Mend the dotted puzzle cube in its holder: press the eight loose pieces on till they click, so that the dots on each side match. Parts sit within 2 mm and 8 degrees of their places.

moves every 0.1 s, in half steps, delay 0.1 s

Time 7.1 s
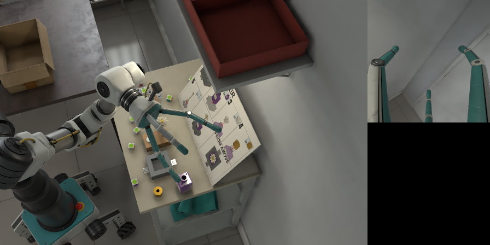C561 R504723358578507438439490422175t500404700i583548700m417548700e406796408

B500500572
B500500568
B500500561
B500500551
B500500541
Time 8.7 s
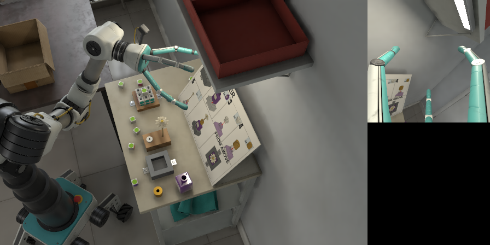C561 R504722408592505462463487408167t500410700i578545700m422545700e399798423

R520470579451512484500t500511500i491495500m509495500e594528447
R520462589437512475500t500511500i491495500m510495500e589526440
R521462595426512466500t500511500i491494500m509494500
R517464595420508460500t500511500i491494500m509494500
R514474591412506456500t500511500i491494500m509494500
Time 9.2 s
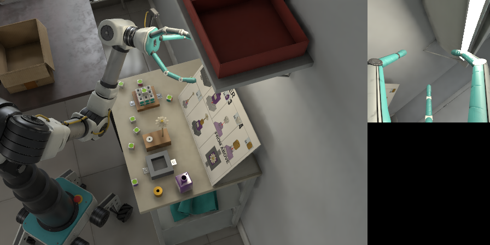C561 R508713426587473458451458424131t500429700i563536700m438536700e419804408

R512486590408502454500t500511500i490495500m510495500
R508502588404500453500t500511500i490495500m510495500
R504518586402496455500t500511500i490495500m510495500
R498534582400494455500t500511500i490494500m510494500
R494546580398494457500t500512500i490494500m510494500
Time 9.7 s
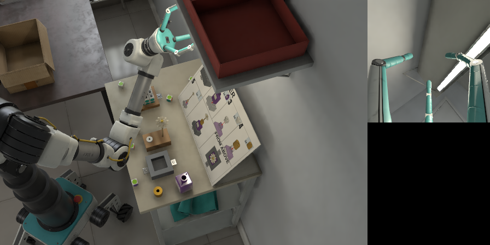C561 R510710449569428494431437464096t500447700i547528700m453528700e439809376

R488556579398492459500t500512500i490494500m510494500
R482564575400492461500t500512500i490494500m510494500
R473572569402490463500t500512500i490494500m510494500
R467578564404488463500t500512500i489494500m511494500e578406366
R463580558408488464500t500511500i489494500m511494500
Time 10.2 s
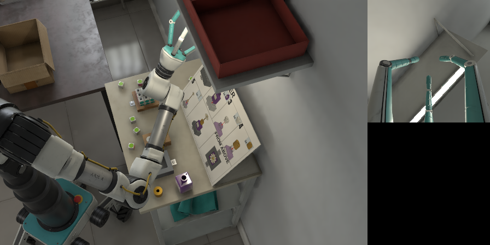C561 R506724469544429554414449504058t500466700i532518700m469518700e458795342

R458582552412486466500t500506500i495497500m505497500
R456584544414486468500t500503500i495497500m505497500
R452584536419486472500t500504499i495497499m505497499
R451584528421486474500t500509498i489494497m510494497
R449582522425486478500t500499500i499500500m500499500e513470479
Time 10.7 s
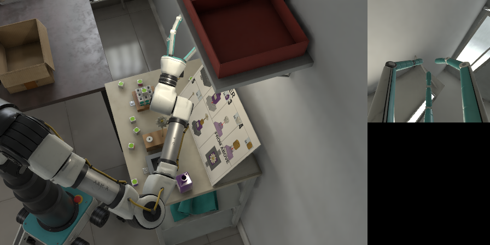C561 R496746482524469592404480519034t500477699i521512699m480512699e468777327

R449580512429488481500t500497501m497501501e502492494
R450580504431490485500t500495501e508490502
R456578496433492489500e524466503
R461580488434494493500i501500500
R463580482436496497500
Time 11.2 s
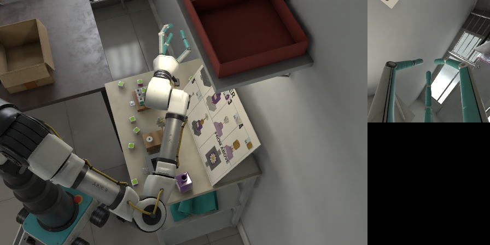C561 R486767484515517597401501515036t500476700i521512700m479512700e470775328

R465580476438498499500
R465580472440500501500
R462582470442502503500
R460582468442502505500
R458584468440504505500
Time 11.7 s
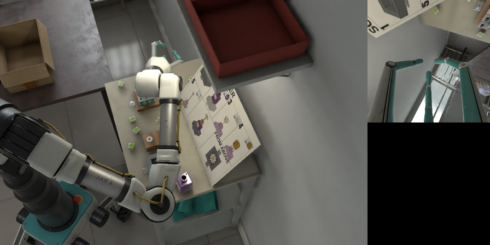C561 R479788478515558580401507513036t500476700i521512700m479512700e476769335

R456582466440504503500
R456580466440504501500e514502577
R460570466444504499500e512500578
R466560468448502497500
R473548471456502496500
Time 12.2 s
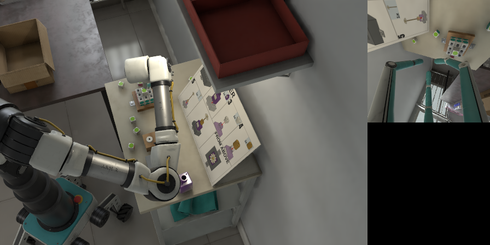C561 R470808469516586548401512512036t500476700i521512700m479512700e478771352

R479536475464502496500
R485524483476500495500
R489514488484500497500
R494506492
hold
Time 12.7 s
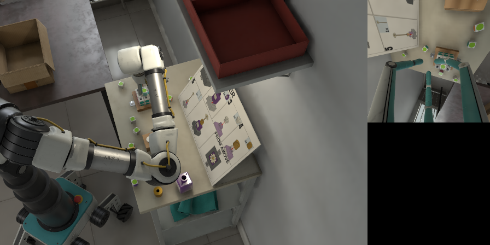C561 R467816463519594529402517509036t500476700i521512700m479512700e478772360

R496498498498500500500
hold
hold
hold
hold
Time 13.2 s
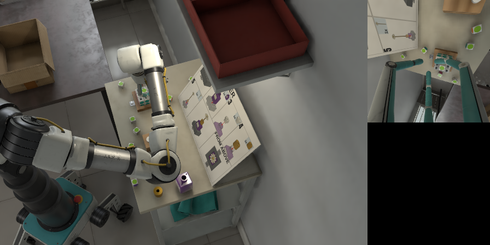C561 R467816463519594527402517509036t500476700i521512700m479512700e478772361

hold
hold
R494496500
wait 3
R498494500
R498492506500502500500
R503490522498504502500
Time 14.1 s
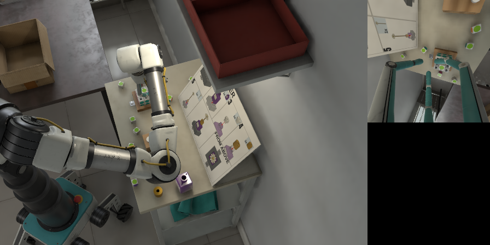C561 R467815463519594527402517510036t500476700i521512700m479512700e478772362

R508490542496506504500
R519490565496510506500
R530494585496514508500
R547494594496518508500
R563498593496518508500
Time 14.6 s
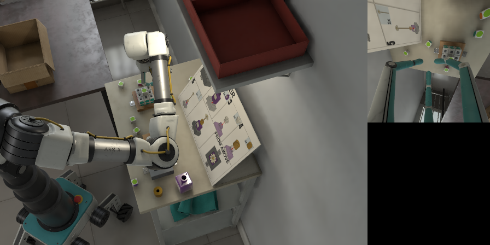C561 R472814477516596523402512517036t500476700i521512700m479512700e475773377

R580504582496520508500
R591512570496520508500
R601526551492520508500
R602538537488520511500
R593554524483518515500
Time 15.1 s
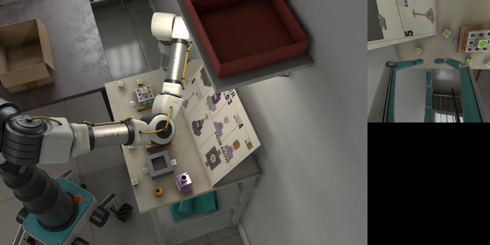C561 R492819491510598515405505531036t500476700i521512700m479512700e473768394

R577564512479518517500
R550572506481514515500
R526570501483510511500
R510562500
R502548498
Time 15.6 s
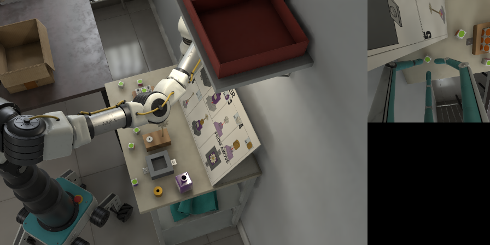C561 R503834492500600500408500540036t500476700i521512700m479512700e468762409

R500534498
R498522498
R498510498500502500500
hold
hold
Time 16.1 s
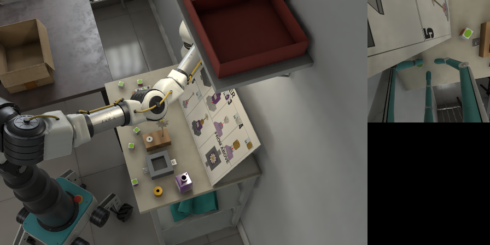C561 R503839492500600500409500541036t500476700i521512700m479512700e466763410

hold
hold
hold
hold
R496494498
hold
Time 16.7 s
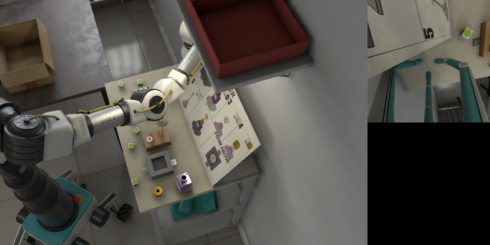C561 R503839492500600500409500541036t500476700i521512700m479512700e467763409

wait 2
R498496498500500498500t500501500i499499500m501500500
R498494502502502496500
R501492516507506488500
R504490532515512479500
R510490548521518473500
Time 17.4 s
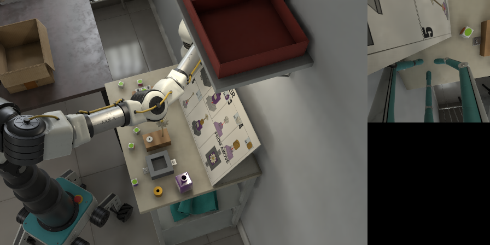C561 R503839494504600502410503543034t500477700i520511700m480512700e467765408

R521492555523526473500
R534494544517530475500
R547496528511532475500e495480524
R554498501499534474500e497466526
R553498481491532474500e499456528
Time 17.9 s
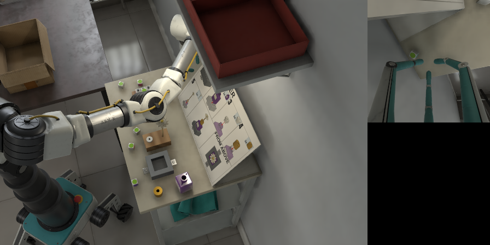C561 R512838504525596511422513561034t500477700i520511700m480512700e466763411

R545500472487526475500e499460528
R535502470487520477500e497468524
R519504477491512484500e497480520
R507504486494506490500e493486514
R500504494498502496500
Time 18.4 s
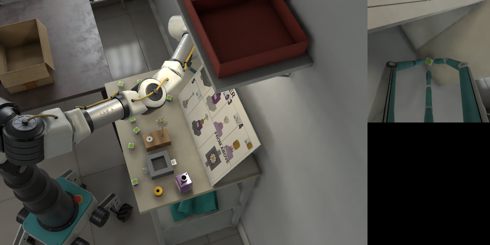C561 R522839498541591498436530571034t500477700i520511700m480512700e466757414

hold
hold
hold
hold
R498504496502506500500
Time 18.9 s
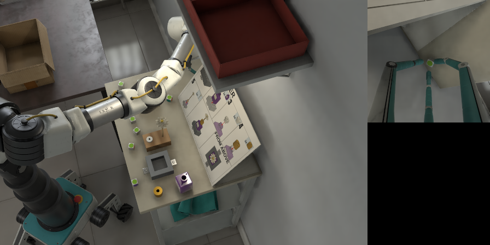C561 R522839498542591497437531571034t500477700i520511700m480512700e466757415

R498512496504512500500
R498520496
R498522496504506500500t500503500i497499500m503499500
R498516496t500505500i496498500m504497500
R498508498t500505500i496498500m504497500
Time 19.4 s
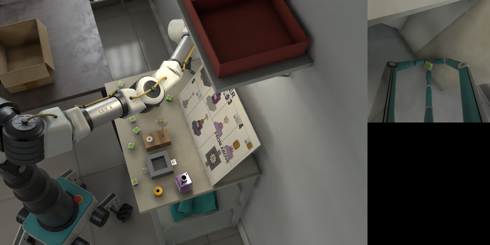C561 R522844497541591497441530575029t500479699i518510700m482511700e464758415

Rt500505500i496497500m504497500
R496498498t500501500i499500500m505498500
R496498498t500504498i495498498m505498498
Rt500507497i491495496m509495496
Rt500506498i492496497m507496497
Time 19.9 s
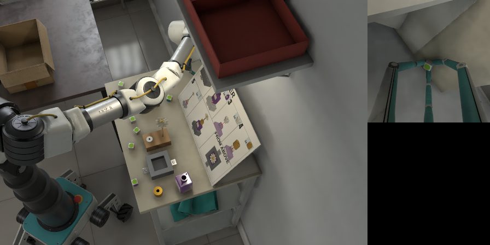C561 R522844497541591497441529575023t500482699i516509699m484509699e464758416

Rt500504499i494497498m506497498
Ri495498499
hold
hold
R496492498
R490486498
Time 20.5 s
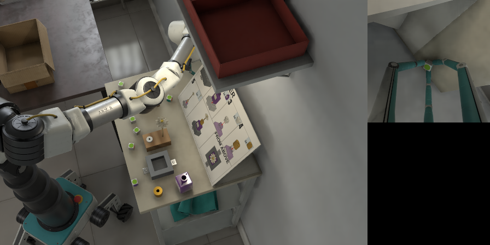C561 R522844497541591497441529575023t500482699i516509699m484508699e464758415

R472480497
R450478494
R416480492
R389486489
R375492490i493497498m507497498
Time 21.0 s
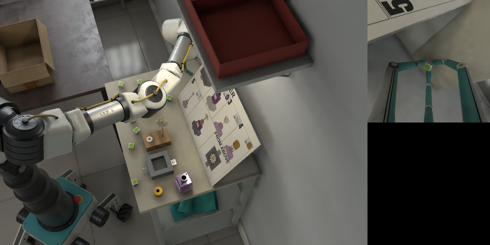C561 R512841497542591497441529575023t500483699i516509699m484509699e467761410

R377496490t500504499i492496498m508497498
R399504491t500505499i491496497m509496497
R426508494
R456514496t500504499i493496498m508496498
R478516497
